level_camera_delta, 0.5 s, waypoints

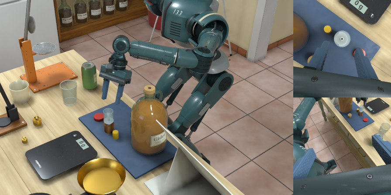R -33 592 1756, 11 57 -82, -96 -14 -23, 110. L -120 902 1194, -19 92 -34, -86 1 51, 50. Base. Camera 1054, 1 60 80, 100 -1 0

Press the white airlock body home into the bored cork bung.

R500500500 L488561479 B499500500
